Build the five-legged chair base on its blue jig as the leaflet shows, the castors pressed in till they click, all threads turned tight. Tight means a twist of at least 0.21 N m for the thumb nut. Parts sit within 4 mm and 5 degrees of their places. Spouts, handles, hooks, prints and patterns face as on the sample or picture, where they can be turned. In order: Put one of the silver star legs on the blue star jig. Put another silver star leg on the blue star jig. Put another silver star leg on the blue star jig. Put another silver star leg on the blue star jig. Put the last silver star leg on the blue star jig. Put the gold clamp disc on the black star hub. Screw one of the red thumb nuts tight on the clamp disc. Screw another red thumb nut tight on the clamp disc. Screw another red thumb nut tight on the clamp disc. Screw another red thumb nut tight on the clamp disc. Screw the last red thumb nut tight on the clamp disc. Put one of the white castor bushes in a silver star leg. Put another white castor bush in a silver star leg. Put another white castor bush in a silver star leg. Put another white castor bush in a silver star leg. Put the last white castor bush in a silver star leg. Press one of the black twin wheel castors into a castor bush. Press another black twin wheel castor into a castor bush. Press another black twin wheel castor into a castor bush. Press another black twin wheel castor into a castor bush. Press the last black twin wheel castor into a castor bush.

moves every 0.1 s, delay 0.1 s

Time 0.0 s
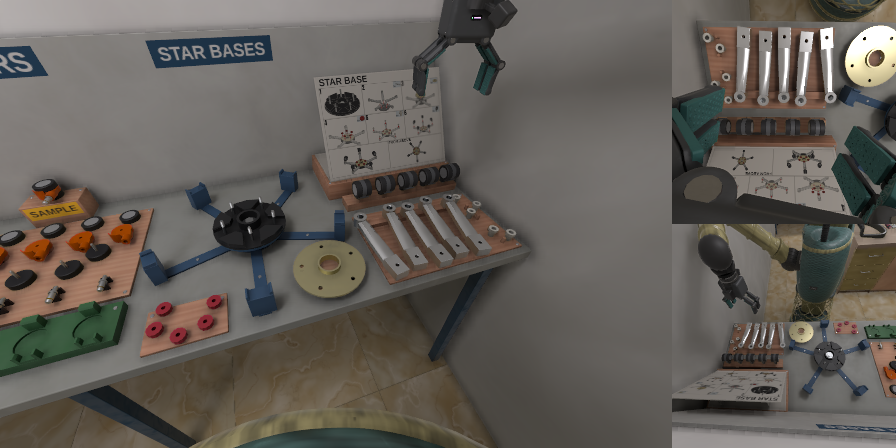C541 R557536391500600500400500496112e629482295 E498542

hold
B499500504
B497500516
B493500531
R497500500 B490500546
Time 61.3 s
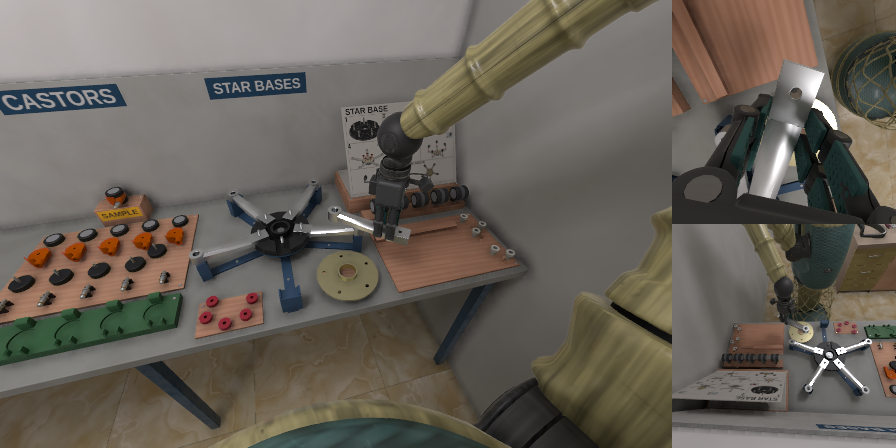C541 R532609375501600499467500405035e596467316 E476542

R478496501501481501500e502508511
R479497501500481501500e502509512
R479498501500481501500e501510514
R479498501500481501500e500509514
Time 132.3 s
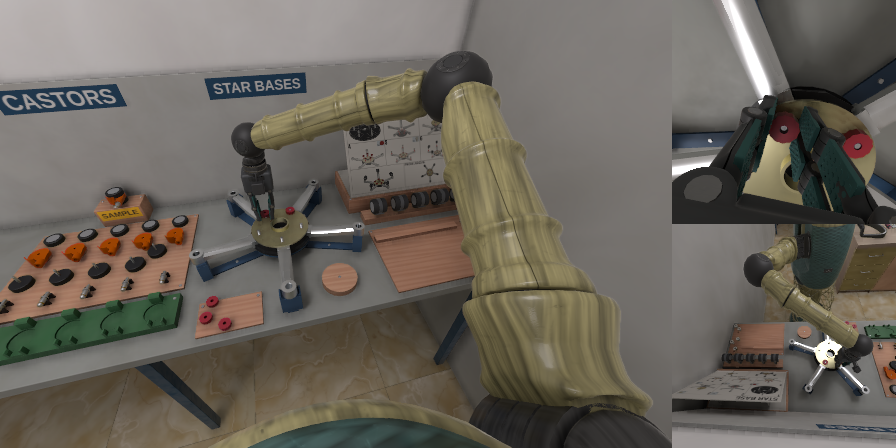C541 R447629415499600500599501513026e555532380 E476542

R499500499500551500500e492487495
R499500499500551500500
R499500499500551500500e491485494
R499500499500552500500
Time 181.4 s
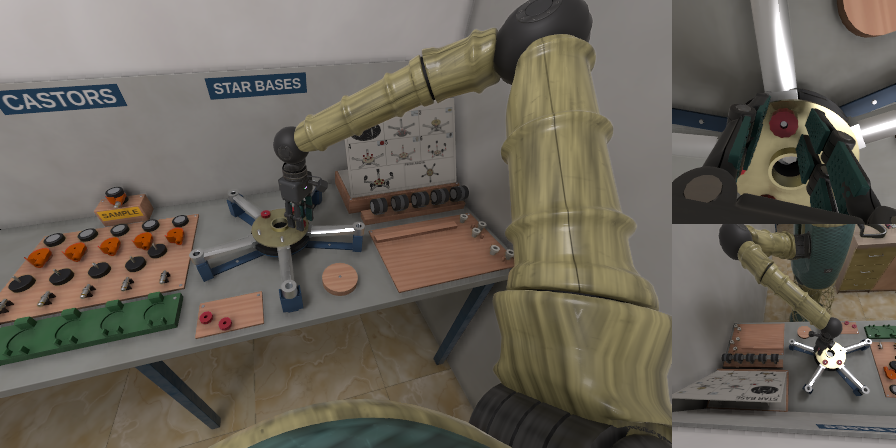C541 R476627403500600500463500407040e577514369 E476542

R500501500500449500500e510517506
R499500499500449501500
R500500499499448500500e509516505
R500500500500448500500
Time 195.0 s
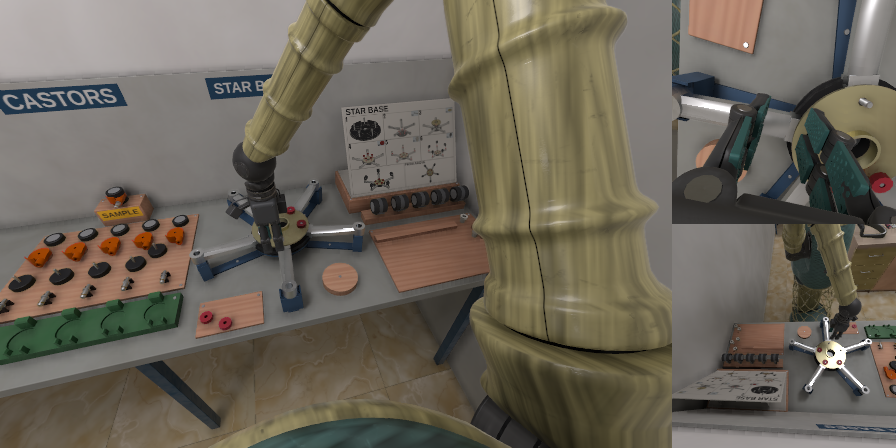C541 R459624373501600500470500595039e527474337 E476542

R480505465500482500500e490501498
R479505465499481500500e491503501
R481506467499481500500e488503500
R480506466499481501500
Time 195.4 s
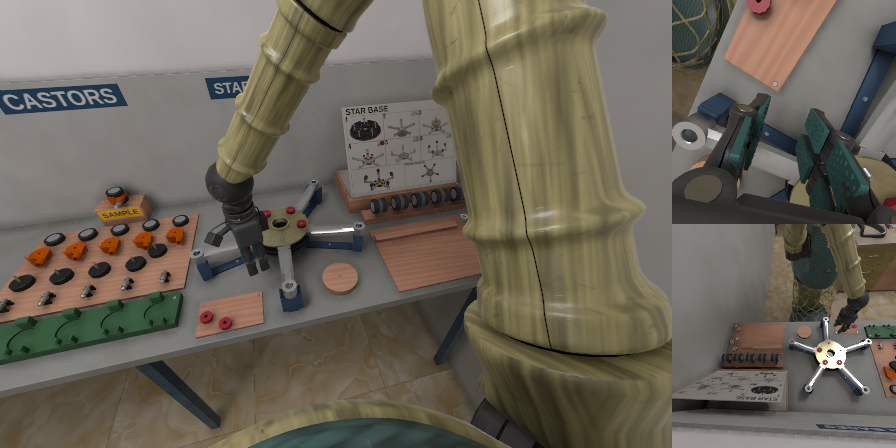C541 R451625359501600501447500585039e523474336 E476542

R480506465499482501500
R480507466500482500500
R480509467500481500500e481506498
R481511468499481500500e483509502
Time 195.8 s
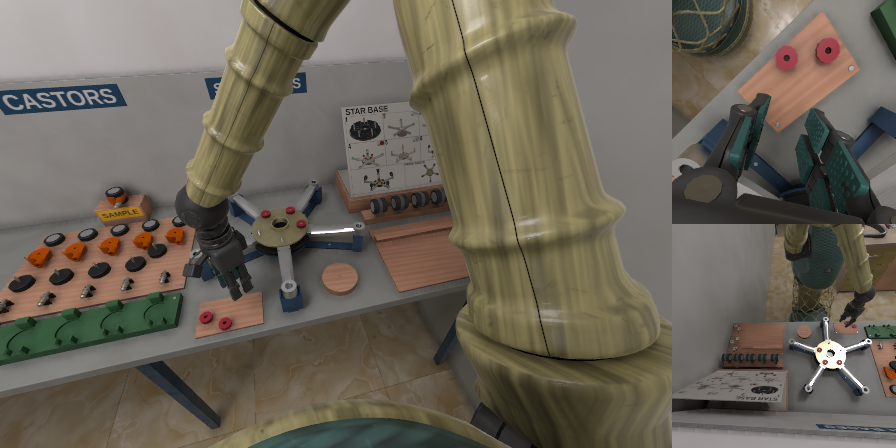C541 R441629342501600501423500563039e512476333 E476542

R486511474499484500500e484509503
R491510483500488500500
R496507492500493500500
R498503497499497500500
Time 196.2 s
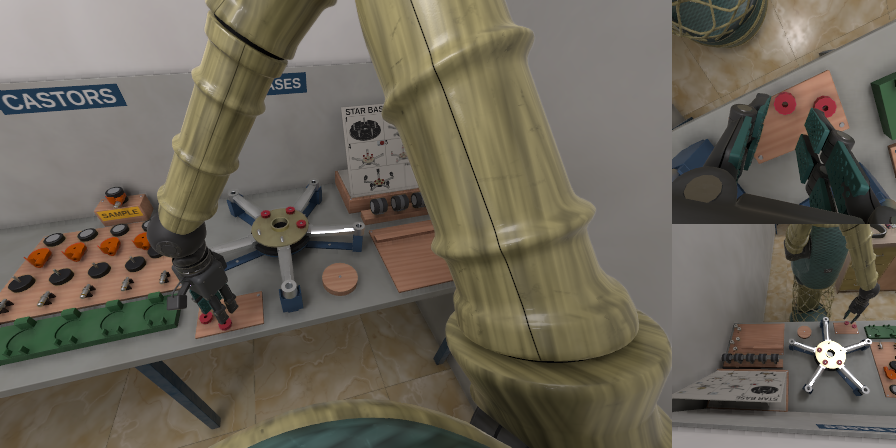C541 R436634333501600501410501545039e506479334 E476542

hold
hold
R501507500
R501516500
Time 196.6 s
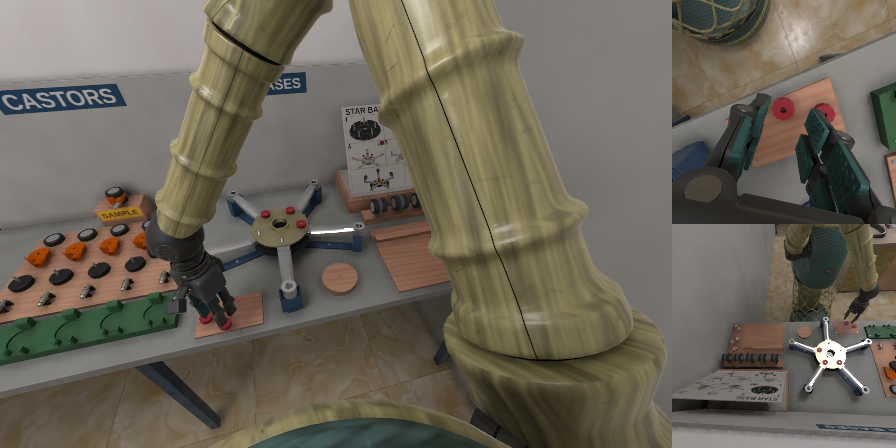C541 R436634332501600500410501543039e506480334 E476542

R500523500
R500526500e480513502
R500523500e483512502
R500516500e487508501
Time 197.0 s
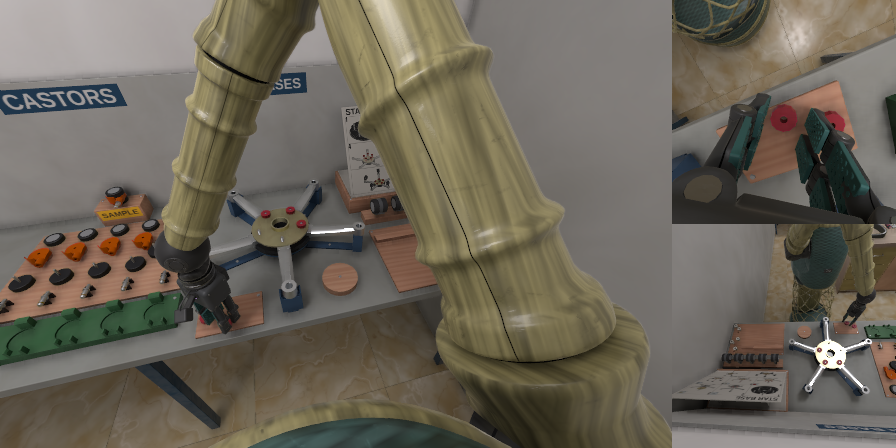C541 R436643333501600500410501543039e499484335 E476542

R500508500e493504500
Re498501499
hold
R500499499500500500478
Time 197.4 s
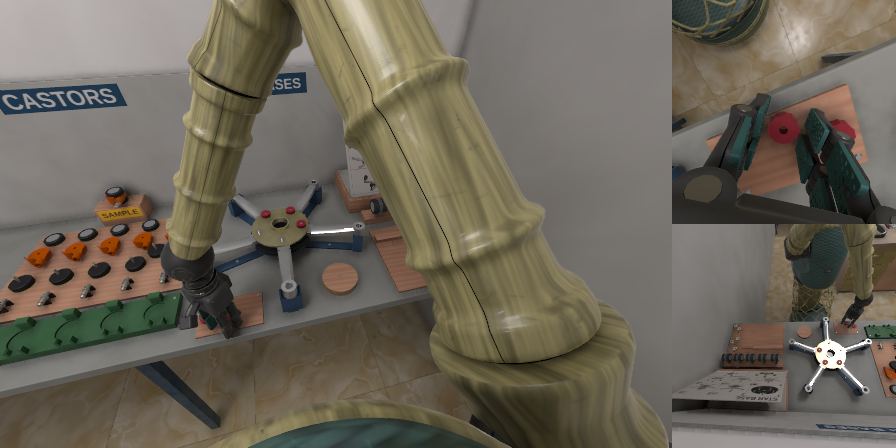C541 R436648333501600500410501543039e496486336 E476542

hold
R500500500
hold
R500499500
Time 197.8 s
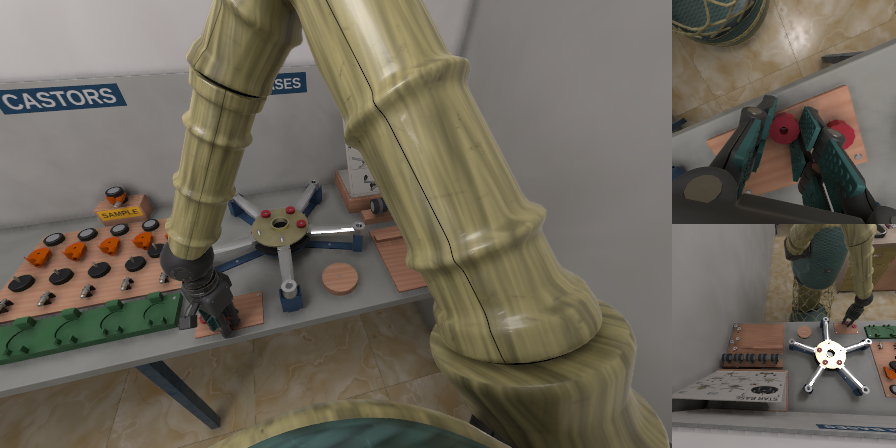C541 R436648332501600500410501543026e496486335 E476542

R501492502500497500500
R503484506500492500500
R508481515500487500500e533497517
R512482523500484500500e540501524
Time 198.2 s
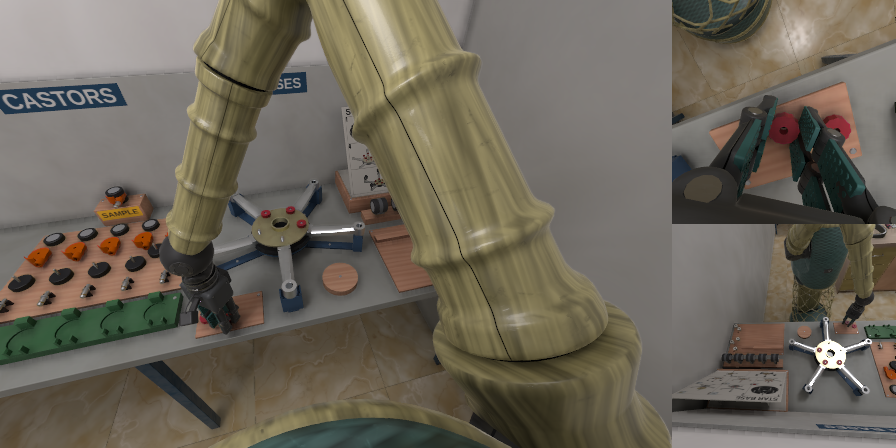C541 R437644334501600500408501538026e500485337 E476542

R514483528500482500500
R514485528500481500500
R514486528500481500500
R514486529500481500500e540509521
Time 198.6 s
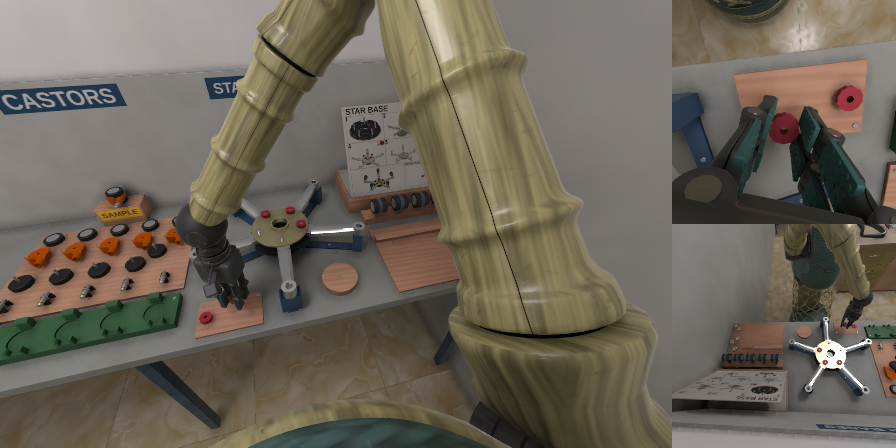C541 R443636347500600500400500508026e523487349 E476542

R515487529500482500500e539510519
R515487529500482500500e537510516
R514487528500482500500e535511514
R514487529501481500500e534511513
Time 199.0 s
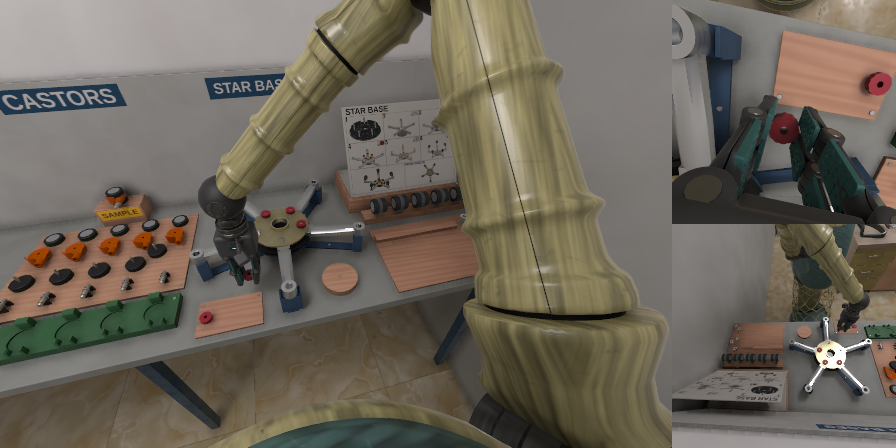C541 R449631358500600499401500483026e536490355 E476542

R514488529501481500500e532512511
R514487528500482499500e531512510
R514487528500482499500
R514487529500481500500
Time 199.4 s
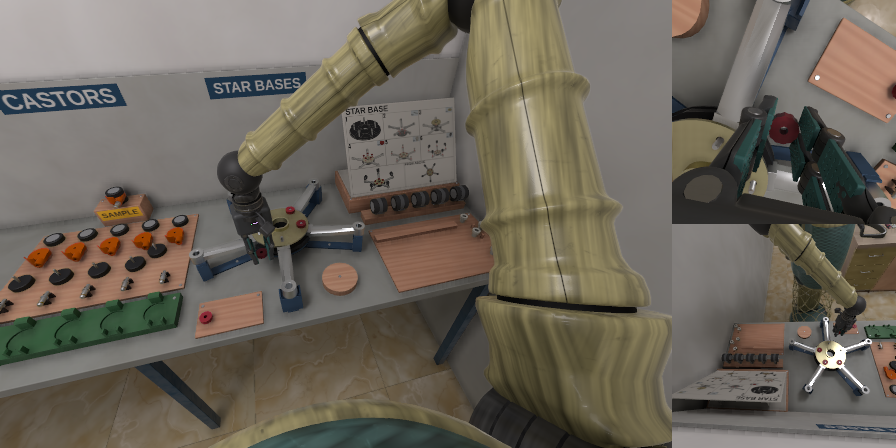C541 R456624372500600500412500453026e554497361 E476542

R515487529500481500500
R514488528501482500500
R511490522501485500500e520510505
R508493516500484500500
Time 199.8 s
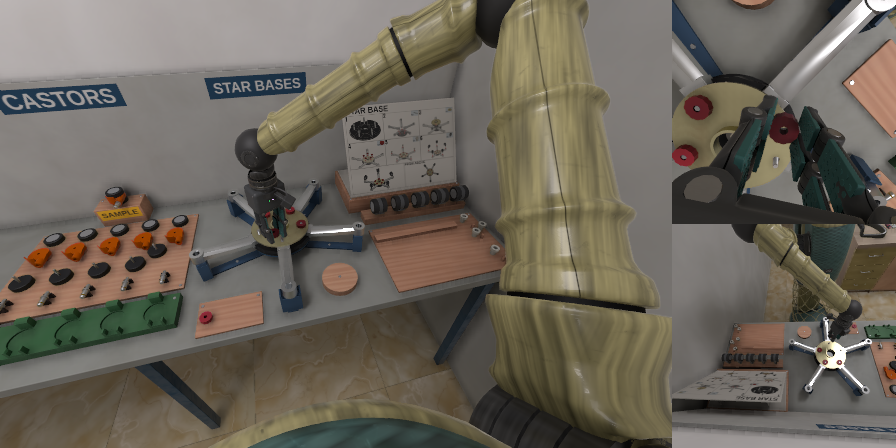C541 R462618385500600500429500430026e565502364 E476542

R504496509500471500500
R501499502500457499500e511517509
R499500499500450500500
R499500499500449500500e511520509
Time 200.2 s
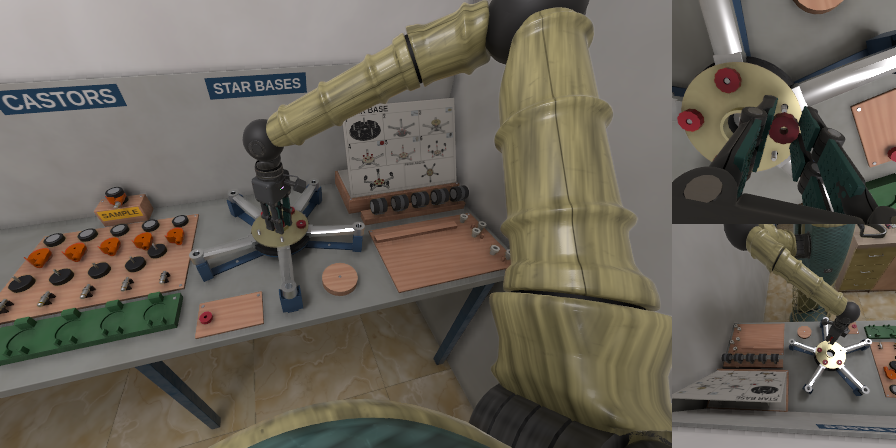C541 R464617388500600500463500407026e570507366 E476542

R500500500500449500500
R500500500500449500500e509518508
R499500500500448500500
R499500499500449500500e507517507
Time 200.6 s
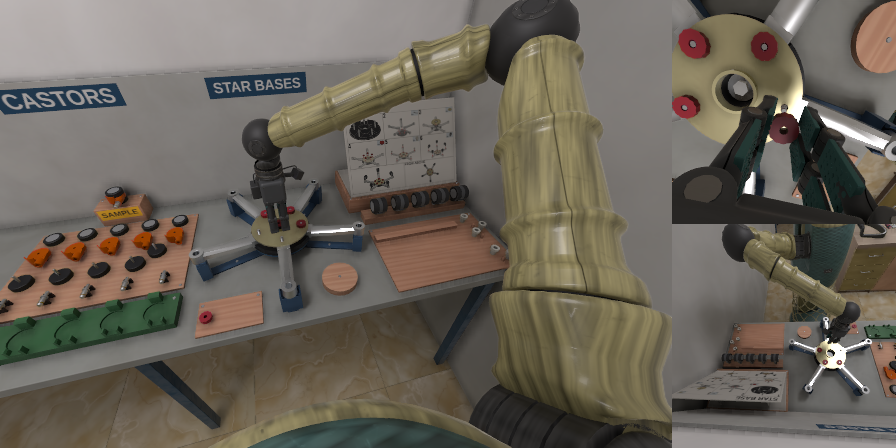C541 R464617388500600500539500408026e574515370 E476542

R499500499500450500500
R500500500500449500500e507516506
R500500500500449500500
R500500499499449500500e505515505
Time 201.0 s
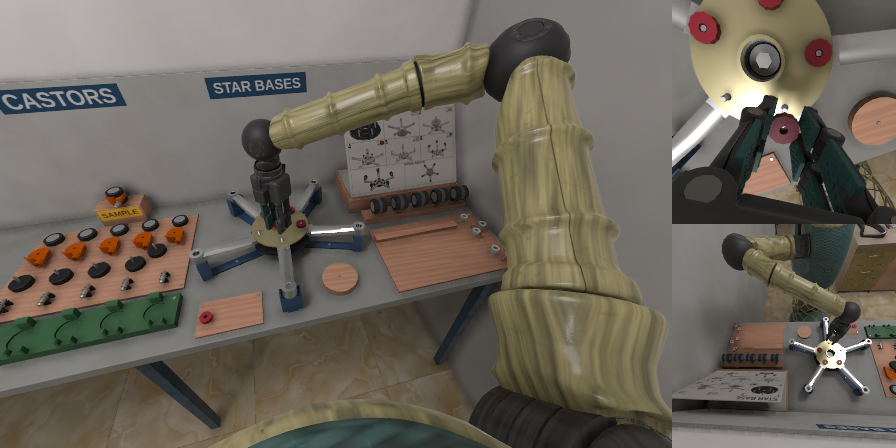C541 R464617388500600500593500463026e577522373 E476542

R500500499499449500500
R500500500500453500500e504512504
R499500500500471500500
R499500500500489500500
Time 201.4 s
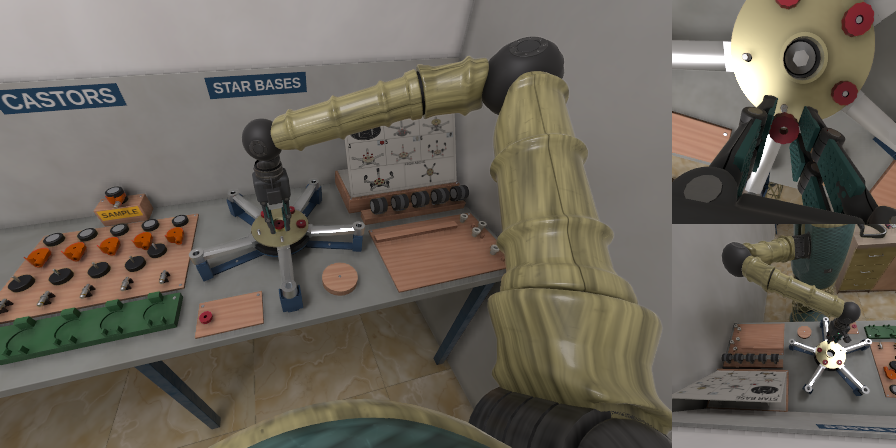C541 R464617388500600500591500542026e579528375 E476542

hold
R500499499
hold
hold
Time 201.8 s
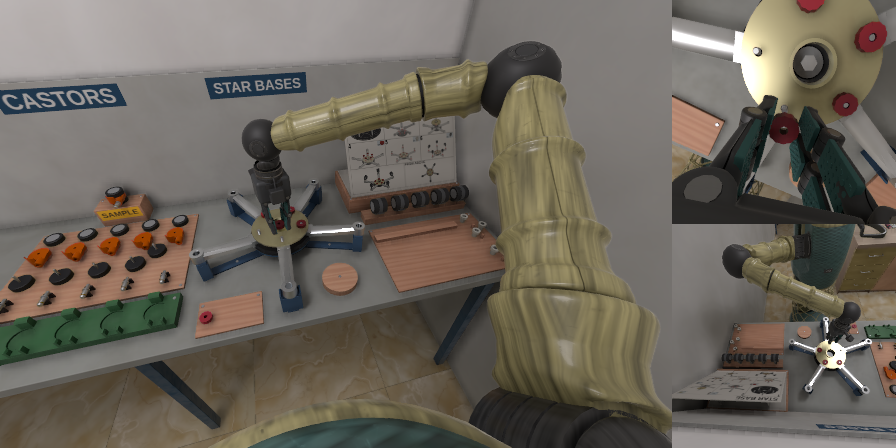C541 R464617388500600500589500546026e579528375 E476542

hold
R499500499
hold
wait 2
R500505500
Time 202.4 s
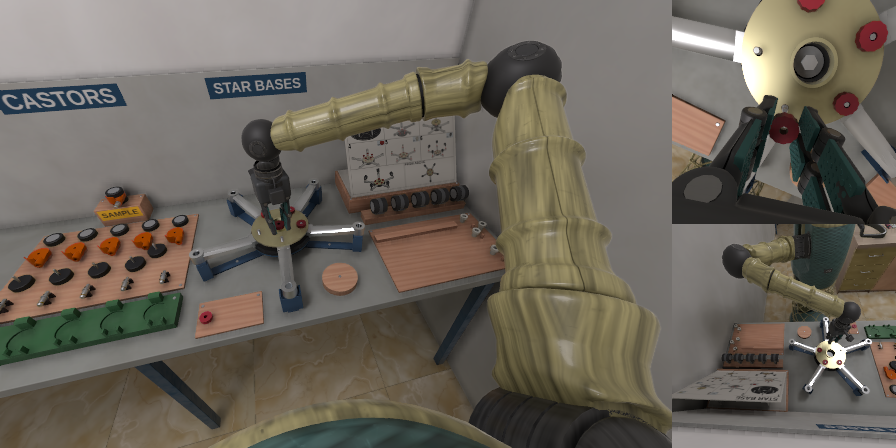C541 R464617388500600500589500546026e579528375 E476542

R500511501
R499515501
R499515501e498509504
R499512500
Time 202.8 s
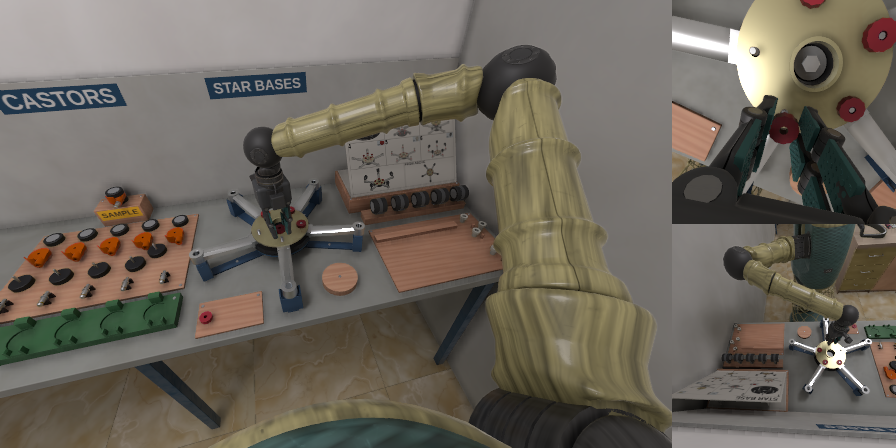C541 R463622388500600500589500546026e578529376 E476542

R500509500
R500510500
R500510500500504500500
R500507500500522500500e499499500
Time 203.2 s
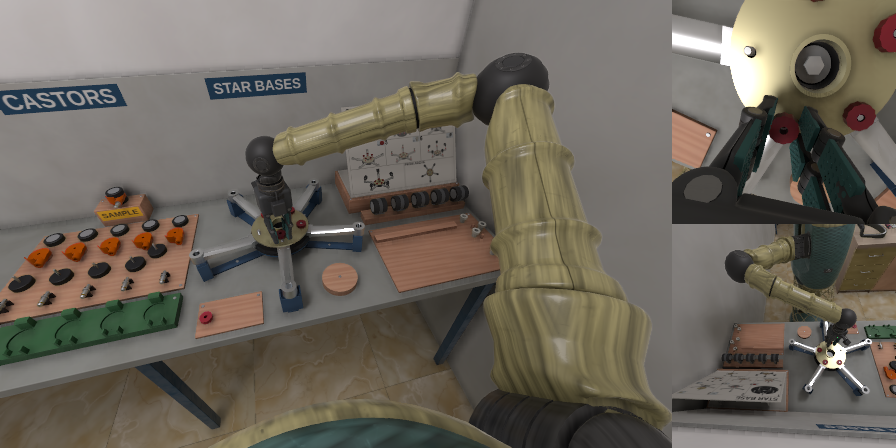C541 R463626389500600500590500544026e577532377 E476542

R500506500500541500500e498496499
R500505500500550500500e497493498
R501500500501552500500e497488496
R500498500501551500500
